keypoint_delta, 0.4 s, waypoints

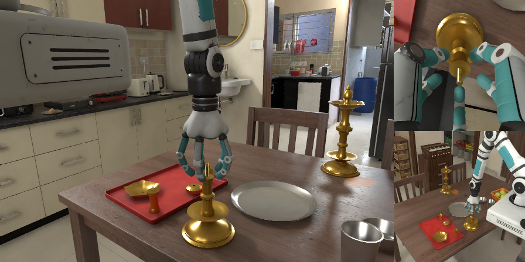R 16 260 629, 0 100 0, 30 0 -95, 56, tips 0 -36 147, 34 -11 146, 21 29 146, -21 29 146, -34 -11 146. Base. Camera 430, -1 25 97, 100 3 0

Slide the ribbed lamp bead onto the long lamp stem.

R509455531506492526536502529t500500500i500500500m500500500r500500500l500500500 B500500500
